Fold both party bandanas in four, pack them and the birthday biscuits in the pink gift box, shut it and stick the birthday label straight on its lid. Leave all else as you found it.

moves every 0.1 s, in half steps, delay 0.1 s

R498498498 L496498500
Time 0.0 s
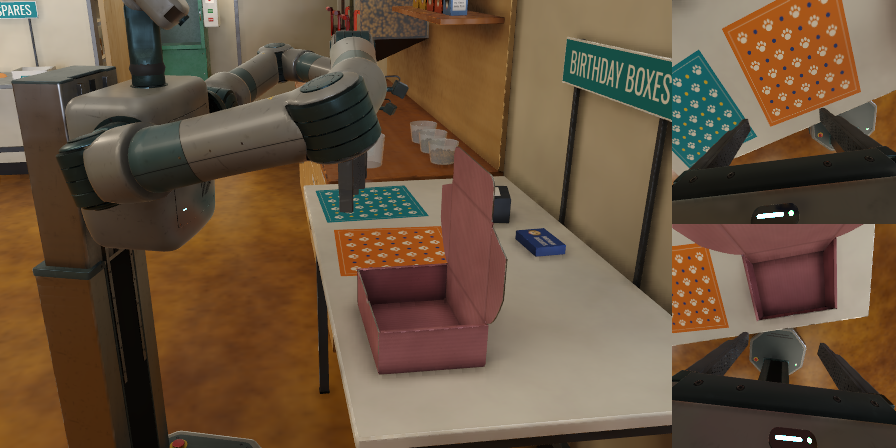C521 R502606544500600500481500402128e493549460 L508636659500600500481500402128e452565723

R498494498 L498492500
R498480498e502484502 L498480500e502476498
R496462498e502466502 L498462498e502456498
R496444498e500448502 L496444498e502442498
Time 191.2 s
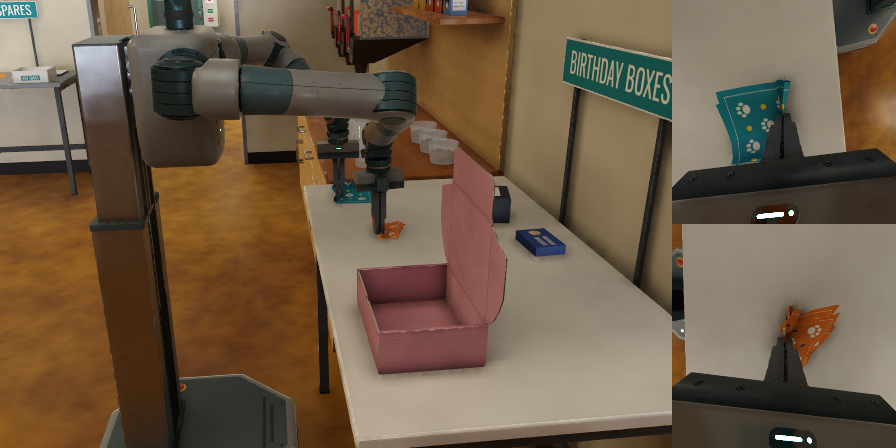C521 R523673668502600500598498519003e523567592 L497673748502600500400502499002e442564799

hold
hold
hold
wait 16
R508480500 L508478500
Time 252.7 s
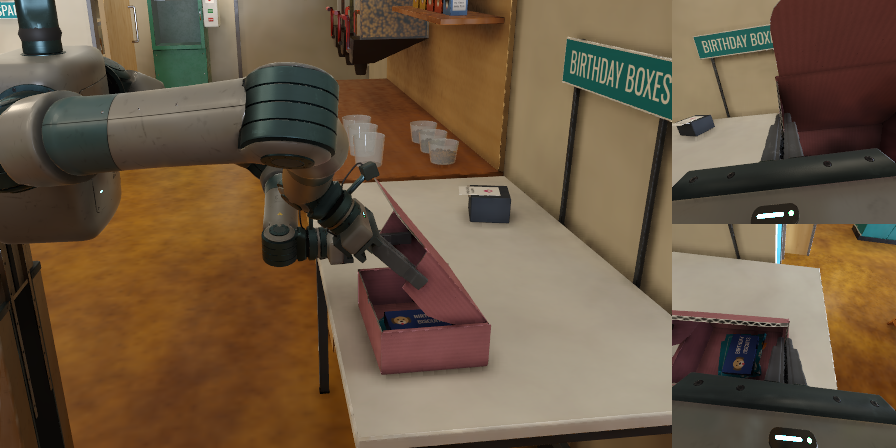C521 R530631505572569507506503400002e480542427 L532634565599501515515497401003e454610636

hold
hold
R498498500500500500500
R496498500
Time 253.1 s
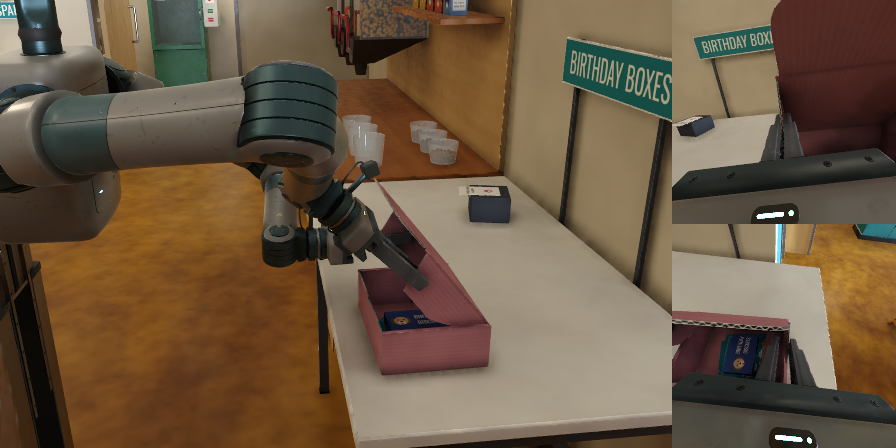C521 R530631505571570507507503400018e480541427 L532634565599500515515498401003e454611636

R476478498
R450454495e488468488
R436434477496492502503e469444462
R437430455492482506508e447436433
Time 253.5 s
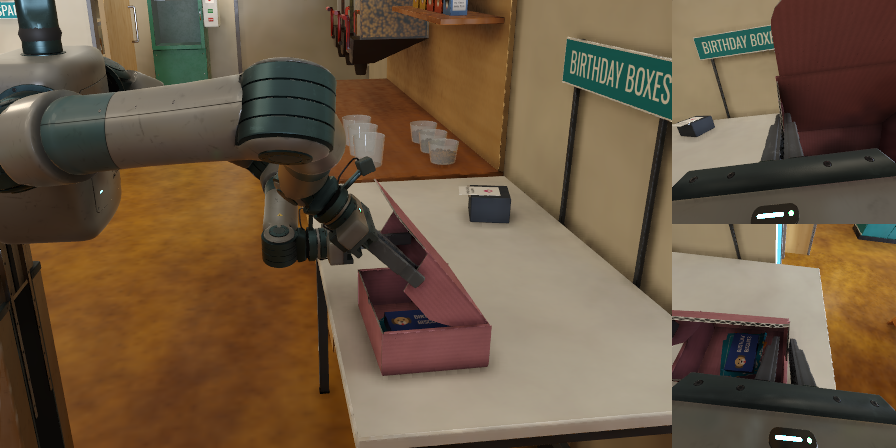C521 R527628504572569507507503400018e479539426 L532634565599500515515498401003e454611636

R459432437484468512500e424446395
R483432430478456518510e408444383
R505426448474446520500
R522418476472442520510
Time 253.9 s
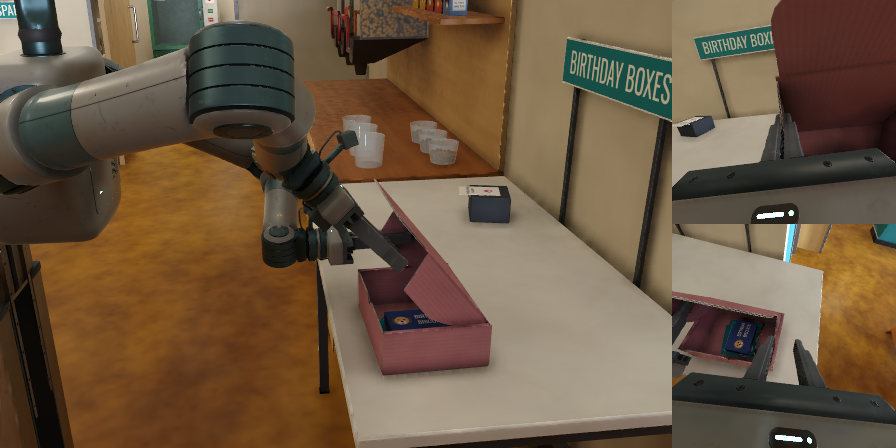C521 R519616495566574512523496403036e468529411 L532635565599500515515498401003e454611636

R530416500472442520500
R534416509474444520500
R536418515474444520510e494448530
R534422525474442520500e519480538
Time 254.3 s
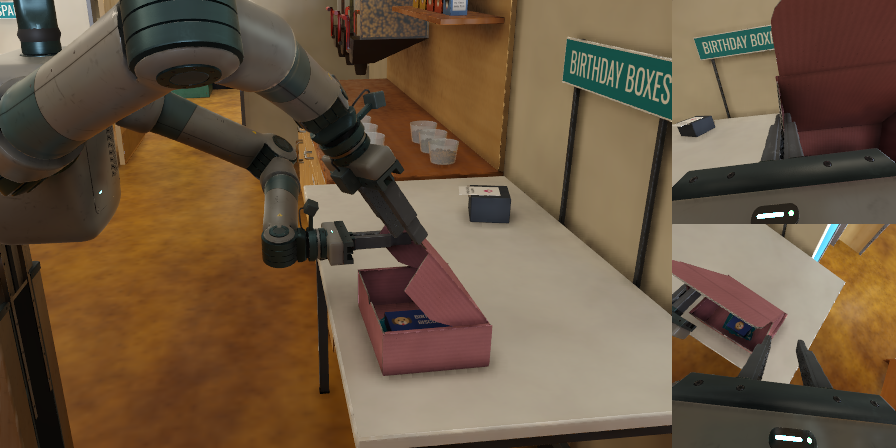C521 R524602492550584520555486418046e458514407 L532634565599500515515498401003e454611636

R531438548472440520510e545496563
R525462580474442520500e565500597
R520488608476446518508e578502625
R516506624478454516500e578508639
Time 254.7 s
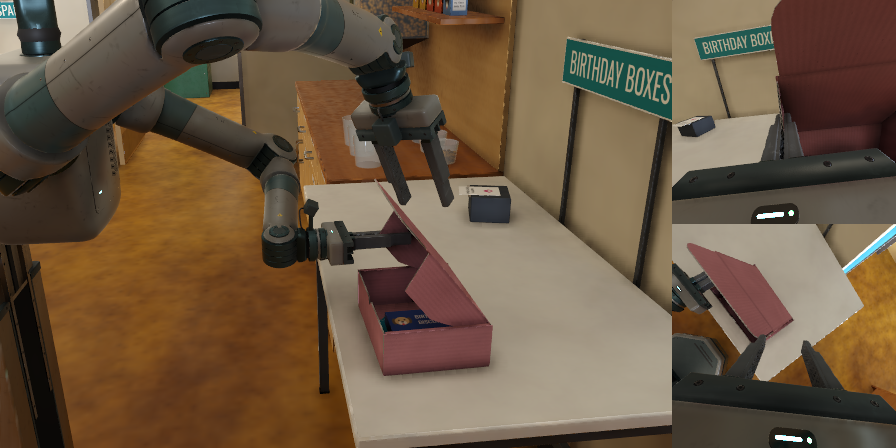C521 R530591499532593520582484444066e463511416 L532634565599500515515498401003e454611636

R514516628480458514509e574516645
R514518628482460512500e566524651
R514518626482460512508e558532655
R514520626482462512500e550540661
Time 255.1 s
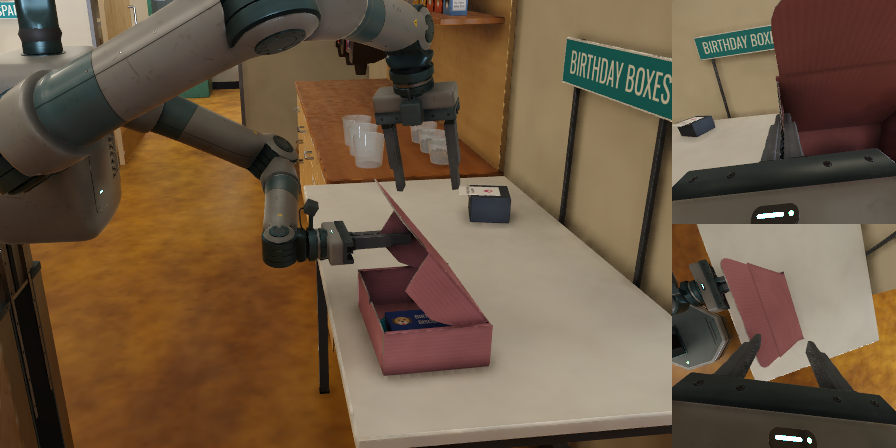C521 R533593520517597515595488471083e475512440 L532634565599500515515498401003e454611636

R514520626482462512508e542548667
R516518626482462512500e531556678
R510520616484464510505e519558670
R495526598486470510500e504554644
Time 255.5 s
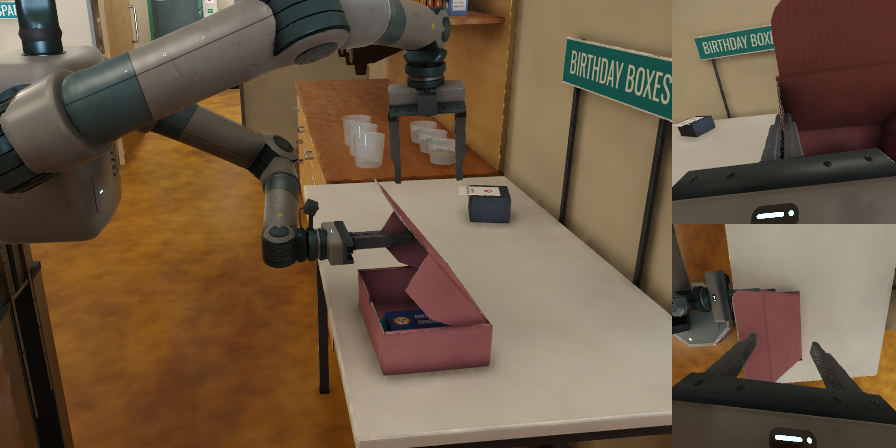C521 R537596542506600506600495495099e483519469 L532634565599500515515498401003e454611636

R477532566490478506500
R462538533
R456542505
R456546493
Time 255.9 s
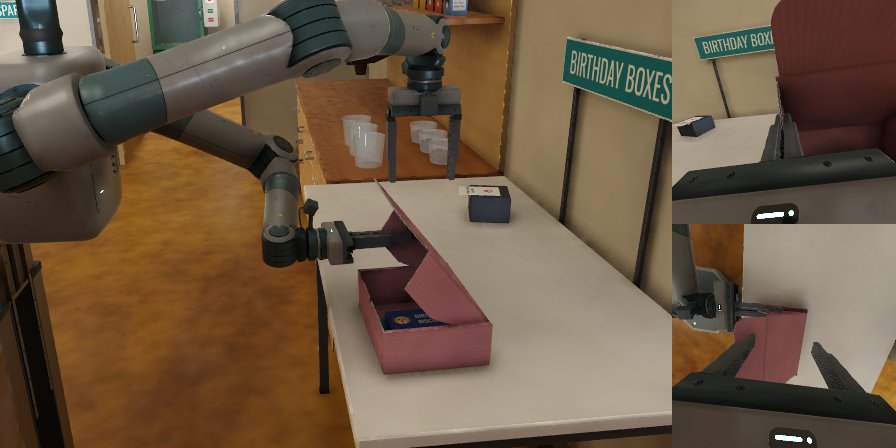C521 R534602557500600500599500510104e484526488 L532634566599500515515497401003e454611636

R460550491
R464556495e508516486 L500498500498500500500
R472562496e508522492 L500496500
R482564498e508528498
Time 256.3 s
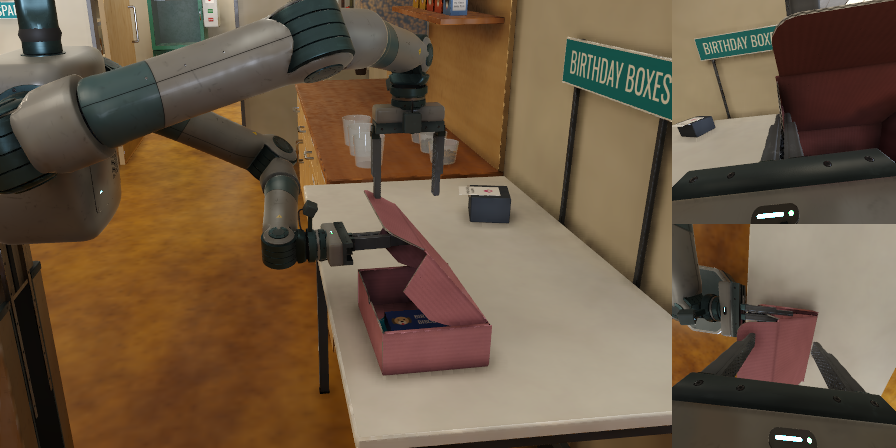C521 R527610556500600500599500510104e485527483 L531635565599499515515498401003e454611636

R494564498e510538504
R510562500e510546512
R512548500e508538514
R502518498
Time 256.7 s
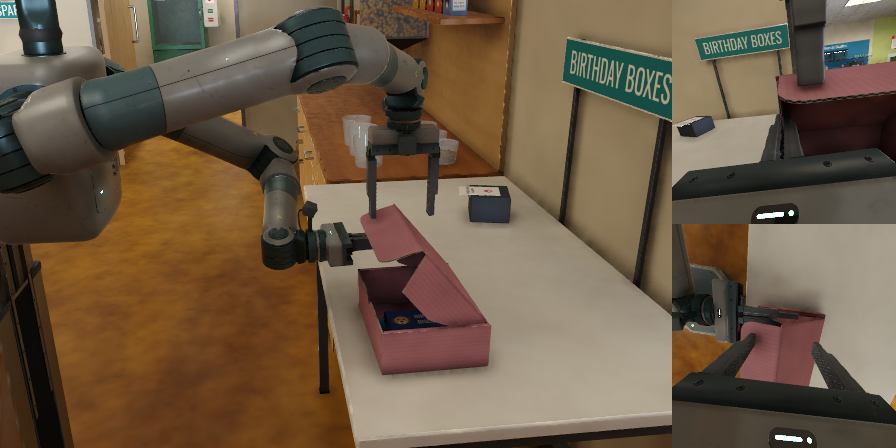C521 R526620556499600500599501510104e486532483 L531635566599499515515497401003e454611636

R486486496
R478466494
R478464494 L496496498500500500513
hold
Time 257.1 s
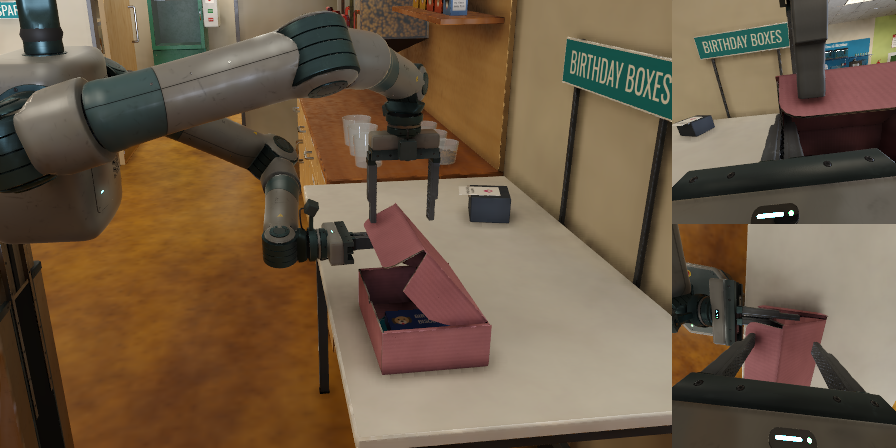C521 R525621556499600500599501510104e486531483 L532635566599500515515497401003e454611636

hold
hold
R500498498 L482500496
L444498491
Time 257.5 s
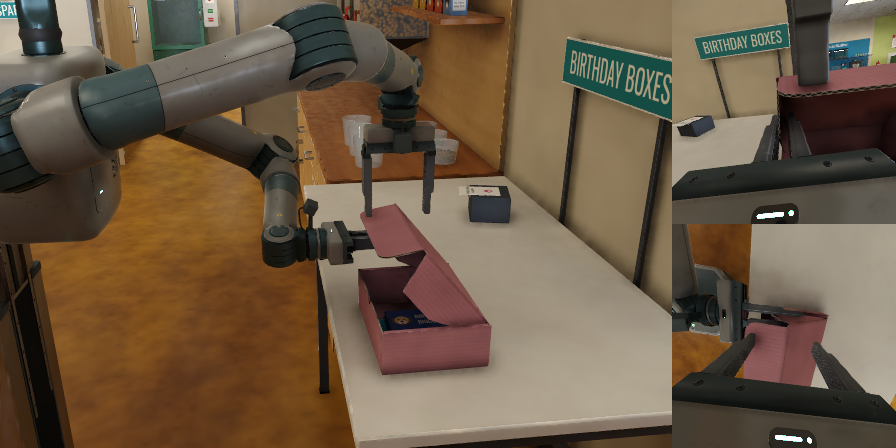C521 R524618556500600500599500510104e486529482 L532634566599500515515497401016e454611636

R498500498 L406500485
R494504498 L386500482498502502500e448566505
R490510498 L404502491496508506497e434560527
R488514498 L448508511492522516500
